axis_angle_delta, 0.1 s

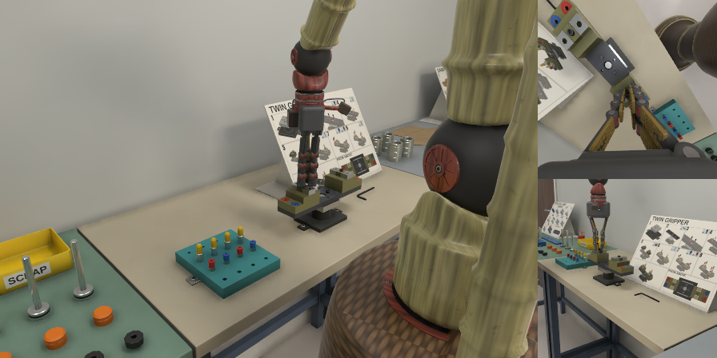R 431 -267 140, 0 -1 -100, -68 73 -1, 8. Camera -35 507 504, 55 -74 -38, -80 -60 1

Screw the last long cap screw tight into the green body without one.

position: -0.2 0.3 0.0; rotation: 0.01 -0.01 -1.00 29.6; gripper: 0.0
